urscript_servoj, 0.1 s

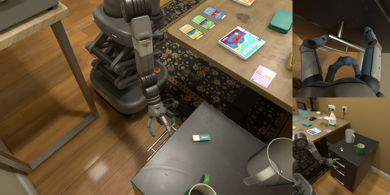R joints -63 78 85 -9 -29 93, 261 501 5, 24 68 -70, 94 -34 -1, 83, tips 0 -48 123, 70 0 124, 0 48 124, 17 0 79. Torso joints 11. Camera 558 660 769, -40 -36 -84, -69 73 2
servoj([-1.1026, 1.3670, 1.4757, -0.1658, -0.5110, 1.6239])
rq_move(88)
set_thumb([0.000, -0.048, 0.123])
set_index([0.070, 0.000, 0.124])
set_middle([0.000, 0.048, 0.124])
set_ring([0.017, 0.000, 0.079])
set_torso([0.011])

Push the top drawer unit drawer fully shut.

servoj([-1.1076, 1.3689, 1.4511, -0.1750, -0.4706, 1.6324])
rq_move(75)
set_thumb([0.000, -0.053, 0.123])
set_index([0.061, 0.000, 0.123])
set_middle([0.000, 0.053, 0.124])
set_ring([0.008, 0.000, 0.096])
